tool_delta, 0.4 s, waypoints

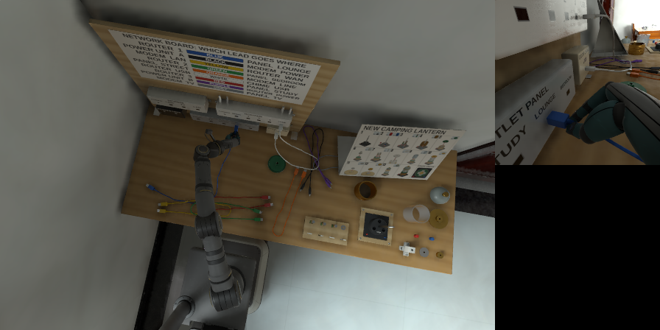R -41 1283 398, 15 65 74, 98 -1 -20, 0, tips 10 35 103, 14 44 106, 5 37 53. Base. Camera 1356, 1 98 19, 100 -1 0

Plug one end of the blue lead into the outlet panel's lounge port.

R501501499500500500507t502489501i499512500m500500508 B500500500
